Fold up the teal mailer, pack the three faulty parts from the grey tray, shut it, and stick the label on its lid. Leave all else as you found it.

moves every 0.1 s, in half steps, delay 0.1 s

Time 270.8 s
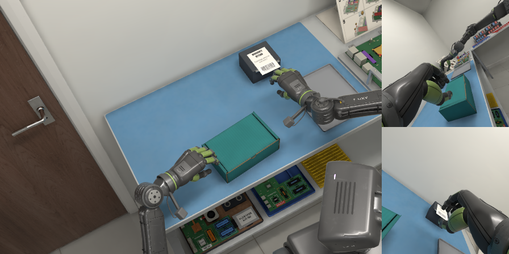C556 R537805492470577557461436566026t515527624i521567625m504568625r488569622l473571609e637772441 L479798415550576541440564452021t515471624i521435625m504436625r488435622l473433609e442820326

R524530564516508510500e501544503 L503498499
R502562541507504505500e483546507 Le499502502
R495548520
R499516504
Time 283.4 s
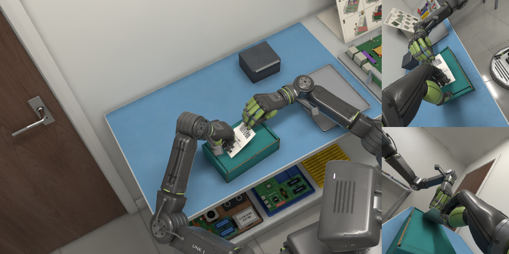C556 R510808455428554457453416473000t515541624i521553625m505552624r488548621l473550610e610815437 L488810436489599493419486444021t515471624i521435625m504436625r488435622l473433609e448798370

R513532507 L531524519
R511530504m500494497 L530526517
R506518500 L518526509
L506526502500498500500
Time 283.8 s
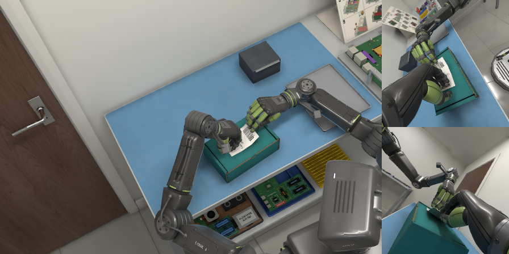C556 R513816457428554457453416473000t516541624i521553625m505552624r488548621l473550610e610818436 L494815440489599492419486444021t515471624i521435625m504436625r488435622l473433609e451801373

R501498498 L501528498
L501526498500500500500
L499522497
Ri499495498m500495497 Lm500498501
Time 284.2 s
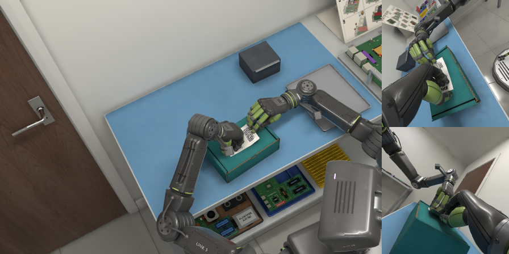C556 R514817457428554457453416472000t515540624i521552625m504551624r488549621l473550610e610818436 L495819441489599493419487443019t515471624i521437625m504437624r488435622l473433609e451803372

Lm500497502
Li500496502m500496502
Rt500508497i500496498m500496498 Li500495502
Rt500503499i500499499m500499499 Lm499495502
